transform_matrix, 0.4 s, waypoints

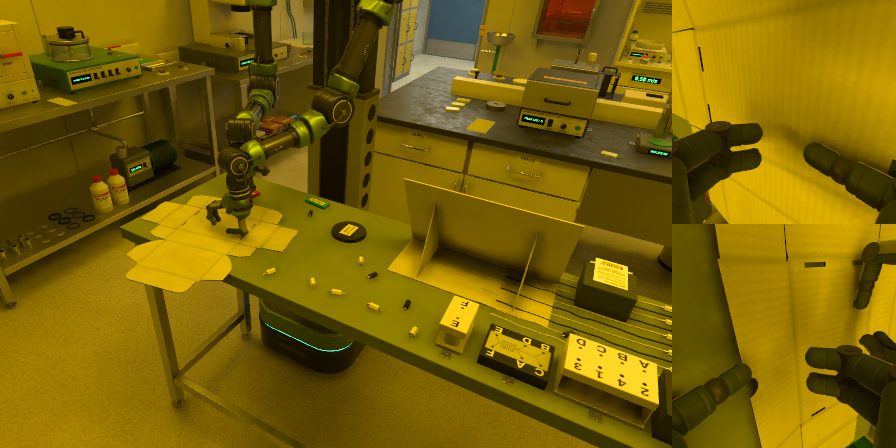R 409 -77 887, 46 8 -88, 87 16 47, 43, tips 0 -35 133, 12 25 130, -12 25 130. L 535 -46 864, 10 -53 -84, -9 84 -54, 32, tips 0 24 127, 12 -25 130, -12 -25 130. Base. Camera 1391 814 1608, -75 -41 -52, -50 87 4
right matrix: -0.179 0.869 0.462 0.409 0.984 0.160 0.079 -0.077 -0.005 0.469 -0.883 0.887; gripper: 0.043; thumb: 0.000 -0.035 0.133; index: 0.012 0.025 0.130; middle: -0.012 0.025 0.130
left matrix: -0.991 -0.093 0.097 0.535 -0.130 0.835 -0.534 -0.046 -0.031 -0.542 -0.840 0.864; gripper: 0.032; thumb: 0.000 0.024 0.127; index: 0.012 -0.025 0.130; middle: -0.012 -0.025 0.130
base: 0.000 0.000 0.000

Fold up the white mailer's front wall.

right matrix: -0.175 0.852 0.493 0.423 0.985 0.152 0.087 -0.073 -0.001 0.501 -0.865 0.889; gripper: 0.013; thumb: 0.000 -0.006 0.120; index: 0.012 0.025 0.131; middle: -0.012 0.025 0.131
left matrix: -0.990 -0.112 0.081 0.524 -0.138 0.823 -0.551 -0.045 -0.005 -0.557 -0.830 0.845; gripper: 0.056; thumb: 0.000 0.049 0.135; index: 0.012 -0.025 0.131; middle: -0.012 -0.025 0.131
